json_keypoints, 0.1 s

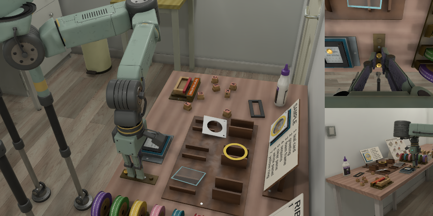R 607 -146 722, 0 0 -100, 0 -100 0, 13. Base. Camera 906 -689 1391, -29 74 -61, 95 31 -7
{"arm": {"points": [606.4, -145.2, 841.8, 606.7, -129.0, 721.8, 606.6, -162.2, 721.9]}, "base": [0.0, 0.0, 0.000]}

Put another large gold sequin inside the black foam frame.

{"arm": {"points": [606.3, -132.9, 856.4, 606.6, -116.7, 736.4, 606.4, -149.8, 736.5]}}
